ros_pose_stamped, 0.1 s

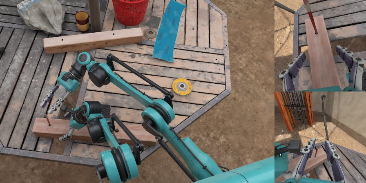R 732 149 209, -20 92 -34, 98 21 2, 34. L 679 129 59, 38 43 -82, 74 -67 0, 104. Camera 77 251 1307, 38 -36 -85, -62 -79 5
right_pose: {position: {x: 0.7325, y: 0.1488, z: 0.2092}, orientation: {x: -0.510, y: -0.641, z: -0.364, w: 0.442}}
right_gripper: {position: 0.0341}
left_pose: {position: {x: 0.6795, y: 0.1294, z: 0.0590}, orientation: {x: -0.872, y: -0.386, z: -0.274, w: 0.123}}
left_gripper: {position: 0.1036}

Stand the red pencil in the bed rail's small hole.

right_pose: {position: {x: 0.7344, y: 0.1396, z: 0.2614}, orientation: {x: -0.510, y: -0.640, z: -0.366, w: 0.443}}
left_pose: {position: {x: 0.6779, y: 0.1267, z: 0.0953}, orientation: {x: -0.872, y: -0.386, z: -0.274, w: 0.123}}
